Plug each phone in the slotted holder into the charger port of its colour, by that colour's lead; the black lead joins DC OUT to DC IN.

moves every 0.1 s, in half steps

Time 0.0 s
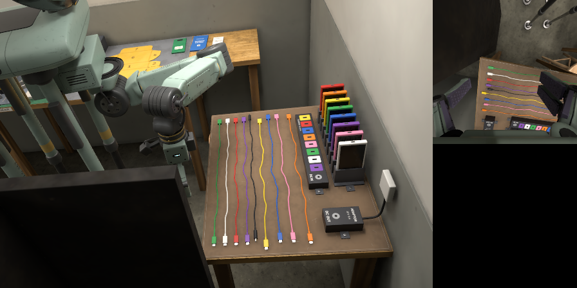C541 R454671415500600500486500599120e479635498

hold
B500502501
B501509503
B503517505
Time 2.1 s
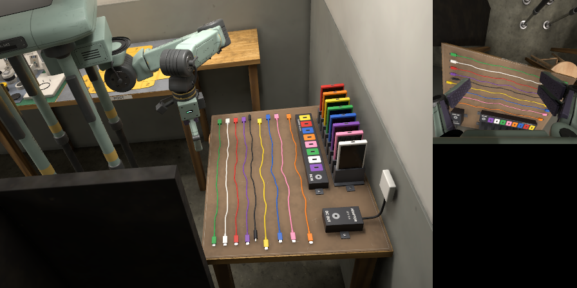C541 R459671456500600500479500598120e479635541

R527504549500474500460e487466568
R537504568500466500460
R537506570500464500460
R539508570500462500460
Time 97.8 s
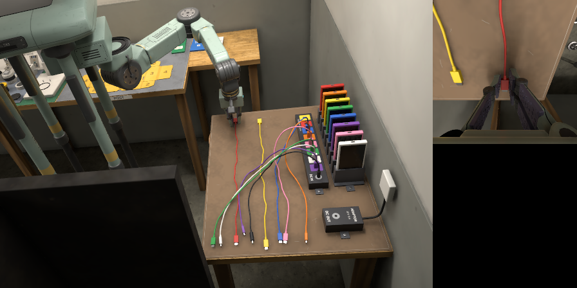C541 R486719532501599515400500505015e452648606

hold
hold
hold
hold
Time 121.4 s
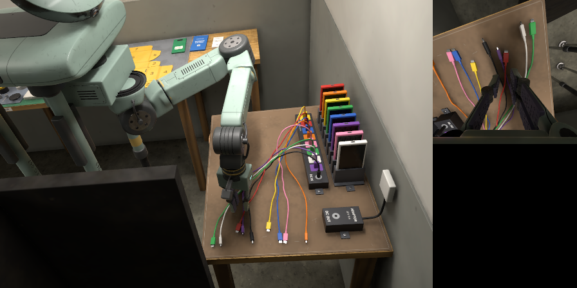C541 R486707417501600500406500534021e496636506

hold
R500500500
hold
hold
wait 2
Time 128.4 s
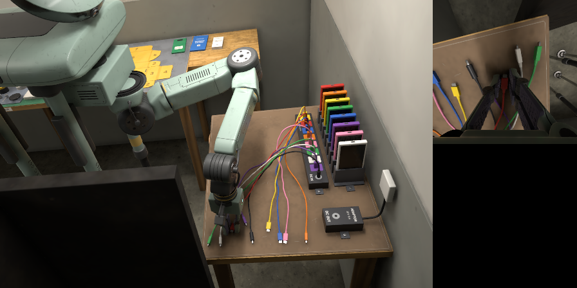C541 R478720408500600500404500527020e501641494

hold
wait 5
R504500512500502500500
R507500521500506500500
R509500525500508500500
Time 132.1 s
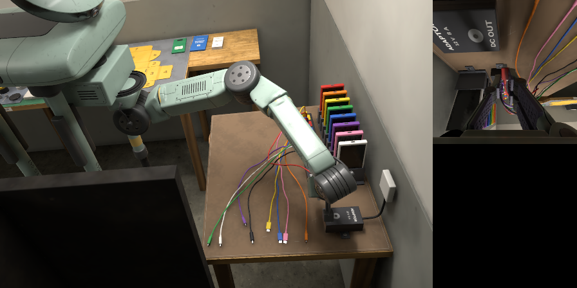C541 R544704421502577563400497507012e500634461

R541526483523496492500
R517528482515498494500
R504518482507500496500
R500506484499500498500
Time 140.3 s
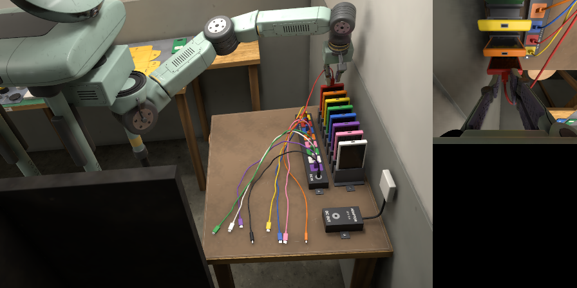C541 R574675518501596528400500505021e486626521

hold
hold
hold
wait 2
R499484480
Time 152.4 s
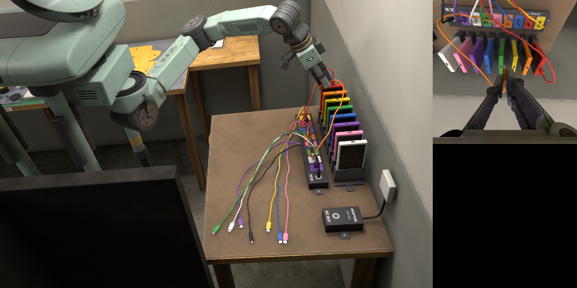C541 R561660493547588498502501600006e466633546

R533518598504510498500
R532538576502504499500
R532554555
R533546528
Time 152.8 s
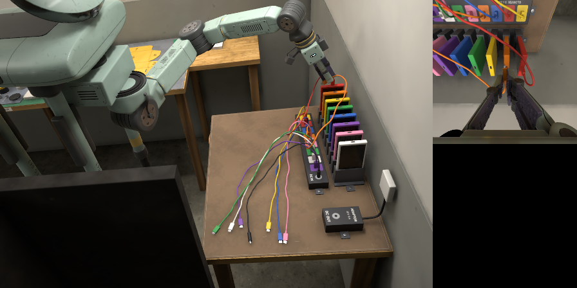C541 R568669507547588497505500600006e462639550

R534528509
R527512499
R521506498
R511500499
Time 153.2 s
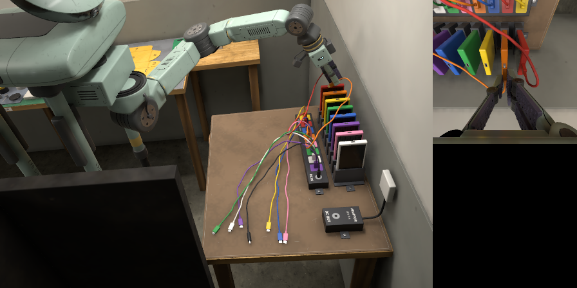C541 R573671507547588498505500600006e466640548

hold
R500500500
hold
hold
hold
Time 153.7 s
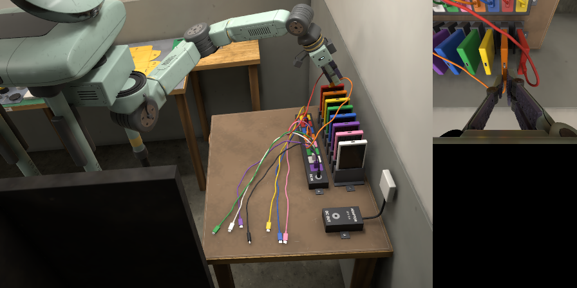C541 R573671508547588498505500600006e466641548

hold
hold
R499474494500498500500
R496452484502492499500
R491456457503480496500
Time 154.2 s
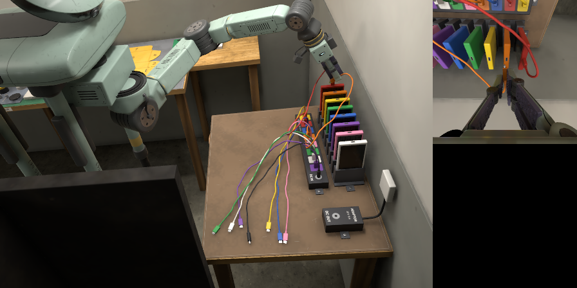C541 R573665505548588500501500600006e467637546

R486478432504470495500
R485494422506464494500
R484498420506462494500
R484500420506462494500
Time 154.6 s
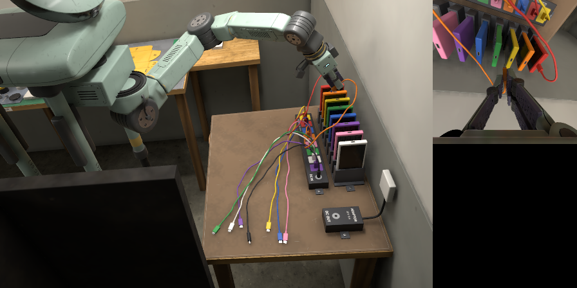C541 R569663489549586516475496597006e472629539

R484500420504464495500e546474441
R483500418503462494500e547478436
R481500419505462493500e549476426
R482498421506462494500e547478418
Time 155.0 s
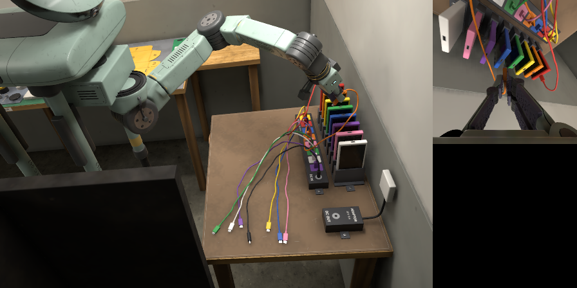C541 R566664472546582532450494586006e481624526

R484498420504462495500
R484500420504462495500
R482500421506464494500
R481504419506464494500
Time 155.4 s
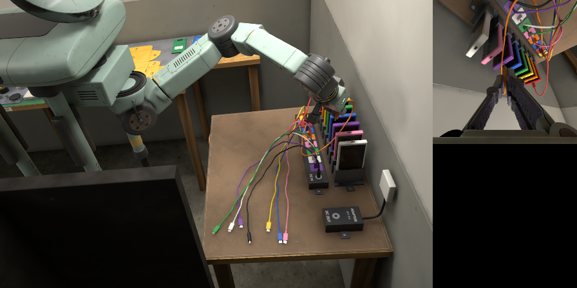C541 R562663455538579547428494569006e491621506

R480510420505462493500
R480520425505462493500
R480528425505462493500
R479542427504464495500e515512397
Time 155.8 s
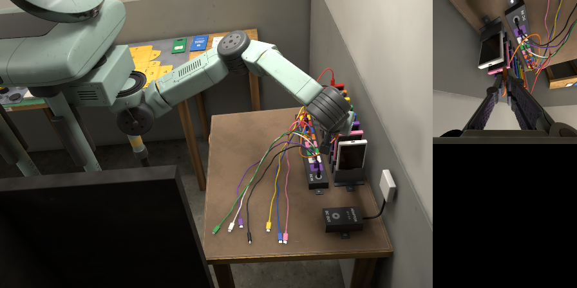C541 R558668439527576560411495546006e497623484

R477554433504464495500e505504400
R477568440505466493500e504516410
R475586445503466494500e505532416
R477598458503470496500e502536428
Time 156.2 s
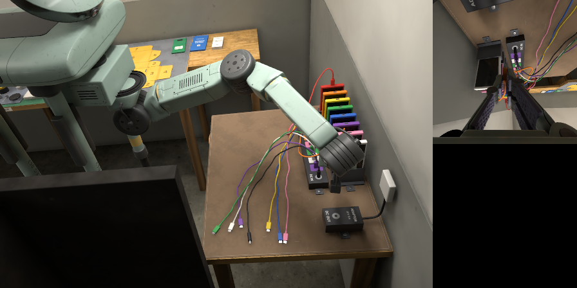C541 R553684427513572568402498522006e498627464

R478598468503476496500e502540444
R480592476503480496500e500538454
R485578481501484497500e501536463
R490558485499488498500
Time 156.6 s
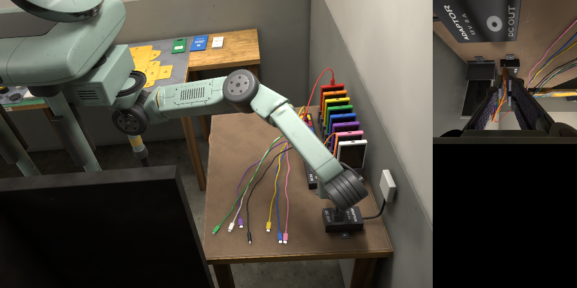C541 R549702422505571571400500508006e499636453

R493542490499492498500
R496536493
R497536490
R500526487
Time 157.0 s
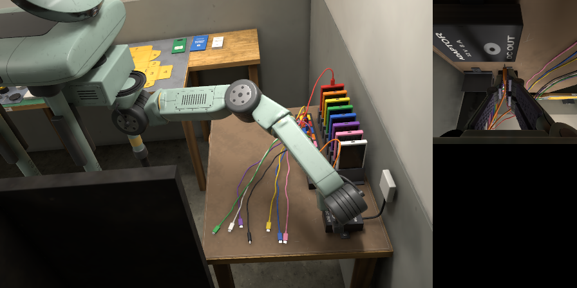C541 R548710420504571571400500505006e499641450

R501508486498500501500
R500496487485500501500
R499492489469500501500
R499492494460500501500
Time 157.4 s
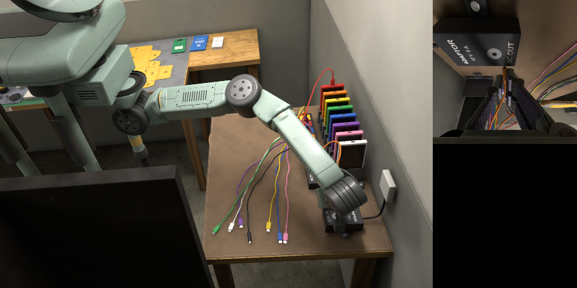C541 R548710418503580560400500505006e500640453

R500492491458500502500
R500494487461500503500
R499494482458502502500
R498494479456502503500
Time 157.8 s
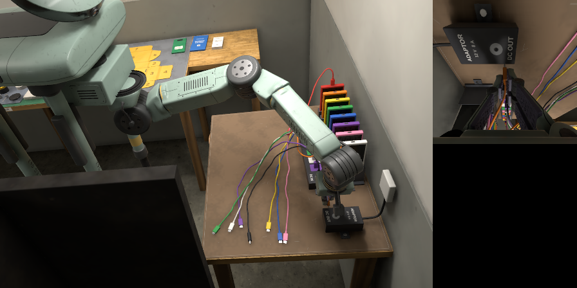C541 R549709418502593536400500505007e501635469

R497496477458502502500e502506576
R497500481471500502500
R499500485485500501500
R499500489
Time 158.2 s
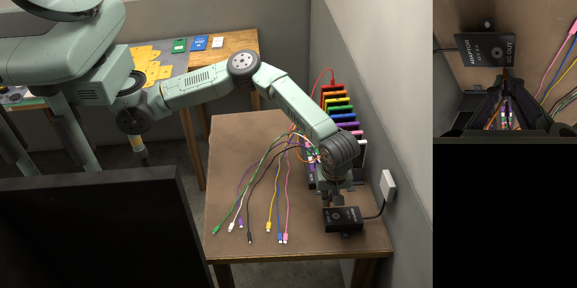C541 R548708417501597523400500505006e502636479

R498498496
R497486499
R498474501
R500478500
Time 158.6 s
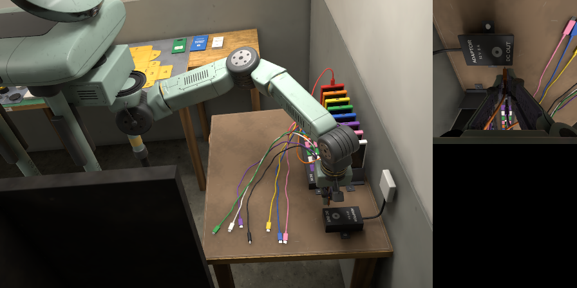C541 R548705417501598521400500505006e501635481

hold
R501500502
hold
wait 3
R501500502
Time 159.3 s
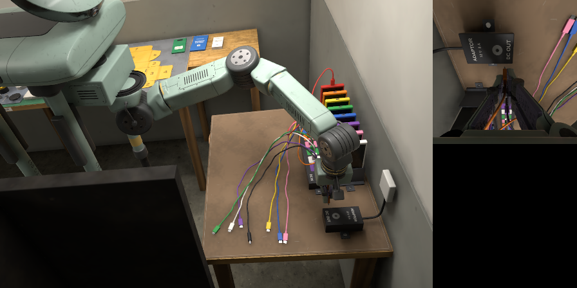C541 R548704417501598521400500505006e501634481

hold
hold
hold
R499478507503514496500
R500456513505528493500
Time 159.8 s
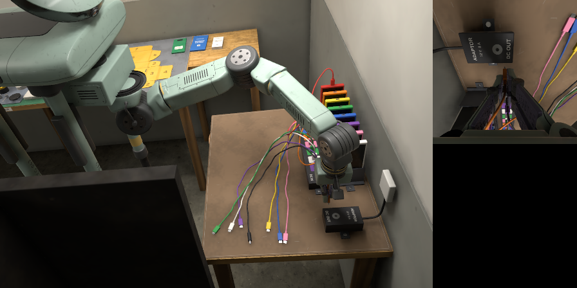C541 R548703418502598522400501509006e501633482

R500440516507536492500
R500442516508536493500
R501442518508536493500
R500442516508536493500e486476528
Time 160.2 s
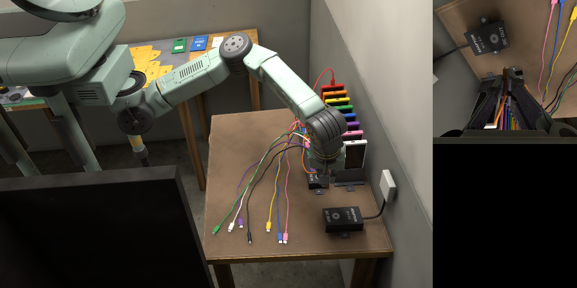C541 R549691421514596524406505535006e498625486

R501442518508536493500e489488531
R502446521508536493500e488484532
R503446526507536492500e486482537
R502448529507536492500e488496545
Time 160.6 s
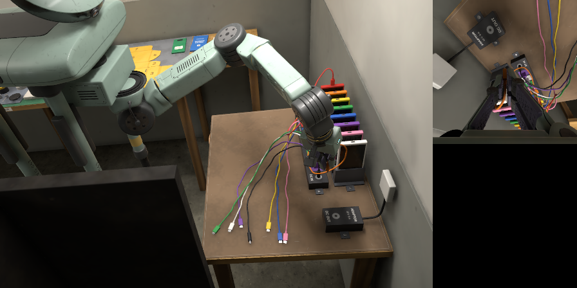C541 R549679426526594524419508558006e495621494

R503452535508536493500e485498549
R507456542508534493500
R508458548507534492500e477490558
R510462556507536492500e480512568
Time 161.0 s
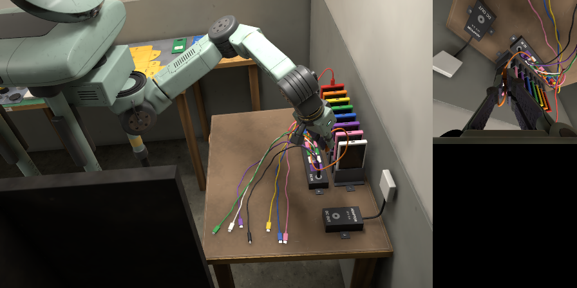C541 R550669434537591520438508578006e491620505

R513468570507536492500e474518578
R514476581508534493500e463512583
R515480592508534493500
R518486601508534493500
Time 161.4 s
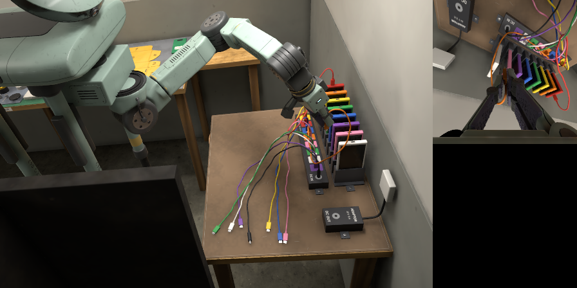C541 R553663451547587514461507592006e483623523

R520490605505534493500
R519490603505532493500
R518490606508532493500
R519492608508532493500
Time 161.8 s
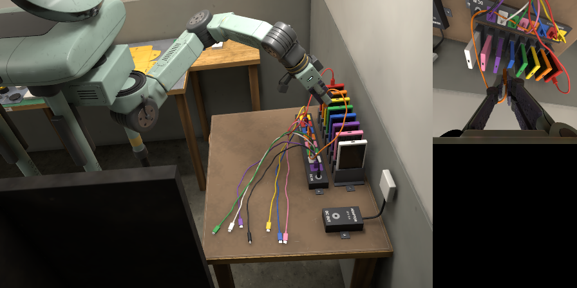C541 R557661473553585505484504599006e470627540

R521494607505530493500
R524498608505526493500
R528508603504518495500
R534518597504512498500
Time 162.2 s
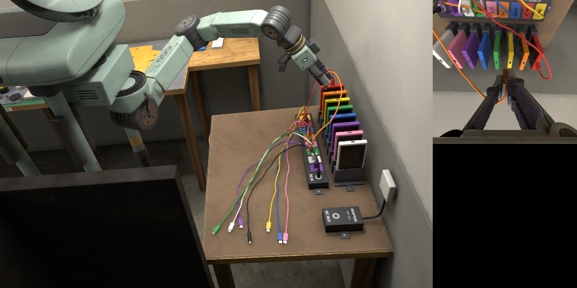C541 R562661496557582498503501600006e459635551

R534538575
R531554554
R532546526
R533528510
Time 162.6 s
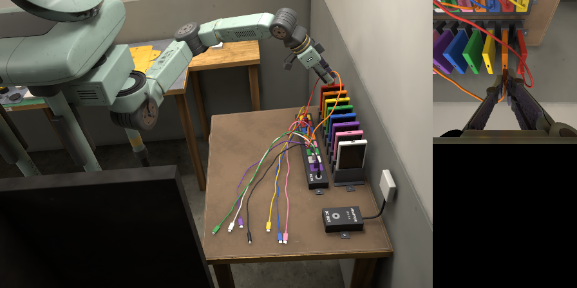C541 R569670508557582497505500600006e458642554

R527512499
R520506499
R511500499
R504500500
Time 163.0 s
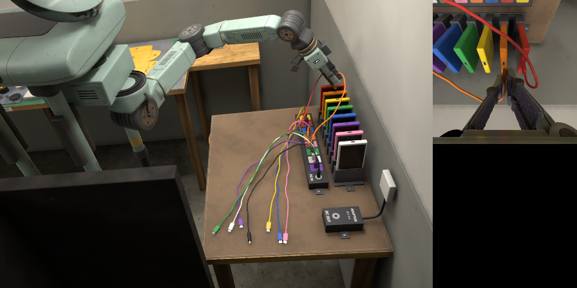C541 R573671508557582497505500600006e461642552

hold
R500500500
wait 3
R500502500
R499506498
R501512497501500502500
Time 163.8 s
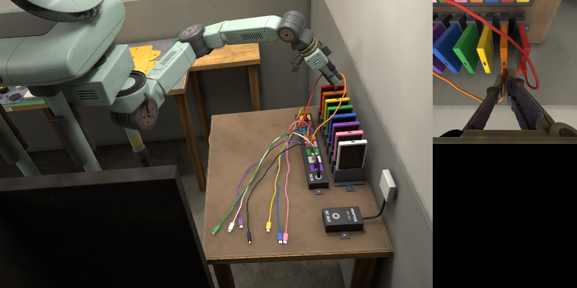C541 R573672508557582497505500600006e461643552

R501512497
R501512497
R499512498
R500512500
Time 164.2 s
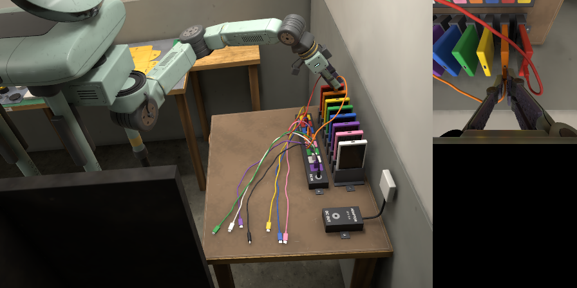C541 R573674507557582497505500600006e461643552

R501514502
R501518502499500503500
R501524502
R500528500
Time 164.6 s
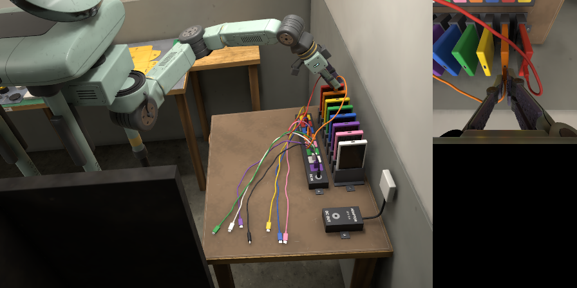C541 R573674507558581497505500600006e461644552

R500534500
R501536502
R503504501499500503500
R503504501500500504500
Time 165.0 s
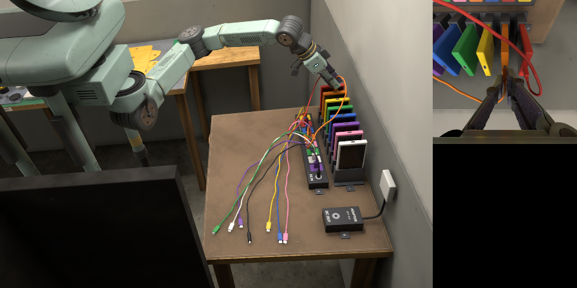C541 R573674507559581497505500600006e460644552

hold
hold
hold
hold
R501502502500500504500
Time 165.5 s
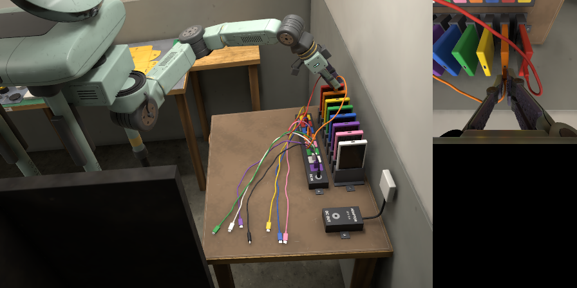C541 R573674507558582497505500600006e461644552

R501498502501500506500
R500494500501500506500
R498496501
R498504501
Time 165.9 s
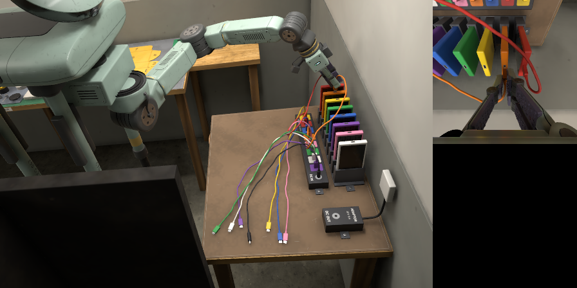C541 R573674508555584497505500600006e462642551

R500510500
R500514500
R500516500
R501518502
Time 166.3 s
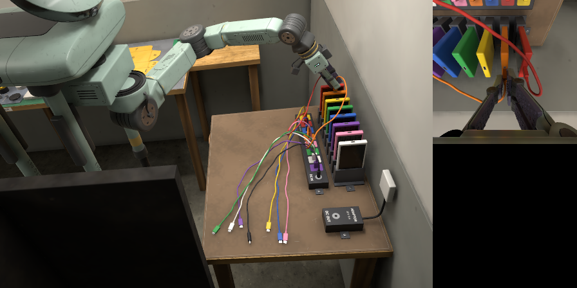C541 R573675507556583497505500600006e462643551

R501524502
R501526502
R501528502
R503528501
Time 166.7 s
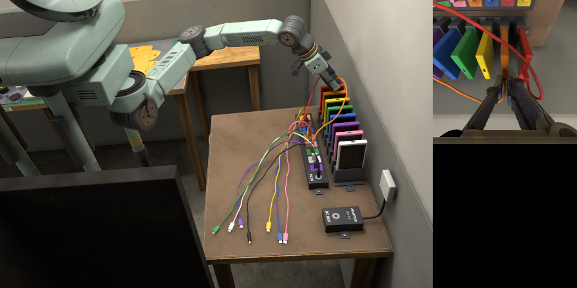C541 R573676507556583497505499600006e461644552

hold
hold
R503514501499500503510
R503504501
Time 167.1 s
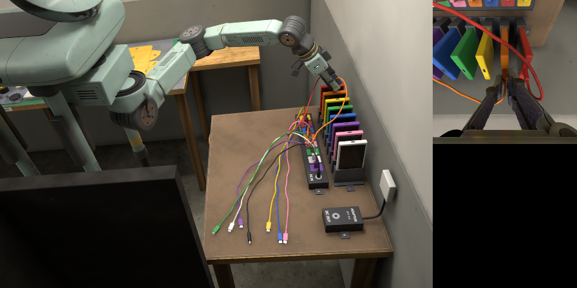C541 R573677508555583497505500600010e461644552

R501500502
hold
hold
hold
